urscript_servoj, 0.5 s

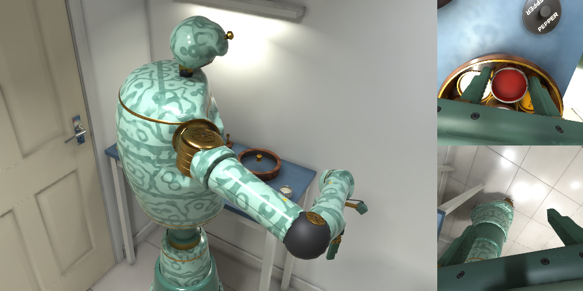R joints 80 59 -97 114 -130 92 -151, 386 -277 224, 0 0 -100, 0 -100 0, 110. L joints -38 1 26 125 56 -102 -32, 140 349 43, 11 -10 -99, -68 -74 -1, 59. Torso joints 519. Base. Camera -61 -974 1051, 15 82 -55, 99 -16 3
servoj([1.3996, 1.0358, -1.6922, 1.9958, -2.2653, 1.6140, -2.6333]) # right
rq_move(0) # right
servoj([-0.6677, 0.0215, 0.4559, 2.1805, 0.9843, -1.7796, -0.5537]) # left
rq_move(117) # left
set_torso([0.519])
set_base([0.000, 0.000, 0.0000])

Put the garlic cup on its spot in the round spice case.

servoj([1.3994, 1.0339, -1.6925, 1.9959, -2.2665, 1.6144, -2.6313]) # right
servoj([-0.6879, 0.0741, 0.5697, 2.2533, 1.1383, -1.9111, -0.4065]) # left
set_base([0.000, 0.000, -0.0004])
